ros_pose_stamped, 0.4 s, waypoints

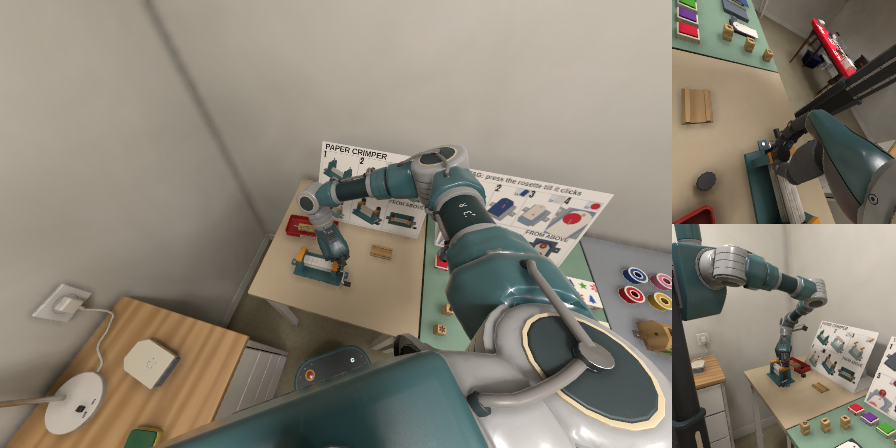R 415 -118 107, 0 0 -100, -97 -26 0, 20, tips 14 28 124, 24 61 125, 6 65 125, -10 43 56, -22 42 51. Base. Head -17 57. Camera 121 -23 779, 52 -15 -84, -29 -96 0
pose: {position: {x: 0.4153, y: -0.1179, z: 0.1066}, orientation: {x: -0.794, y: 0.608, z: -0.003, w: 0.001}}
gripper: {position: 0.0195}
thumb: {thumb_x: 0.0137, thumb_y: 0.0284, thumb_z: 0.1244}
index: {index_x: 0.0238, index_y: 0.0608, index_z: 0.1249}
middle: {middle_x: 0.0058, middle_y: 0.0651, middle_z: 0.1248}
ring: {ring_x: -0.0103, ring_y: 0.0432, ring_z: 0.0557}
little: {little_x: -0.0221, little_y: 0.0422, little_z: 0.0507}
base: {forward: 0.0000, left: 0.0000, turn_left: 0.000}
head: {pan: -0.294, tilt: 1.000}

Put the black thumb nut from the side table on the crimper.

pose: {position: {x: 0.4115, y: -0.1167, z: 0.1046}, orientation: {x: -0.455, y: 0.891, z: -0.003, w: 0.001}}
gripper: {position: 0.0040}
thumb: {thumb_x: 0.0167, thumb_y: 0.0434, thumb_z: 0.1204}
index: {index_x: 0.0234, index_y: 0.0554, index_z: 0.1237}
middle: {middle_x: 0.0056, middle_y: 0.0597, middle_z: 0.1231}
ring: {ring_x: -0.0097, ring_y: 0.0419, ring_z: 0.0559}
little: {little_x: -0.0216, little_y: 0.0418, little_z: 0.0511}
base: {forward: -0.0002, left: -0.0002, turn_left: 0.000}
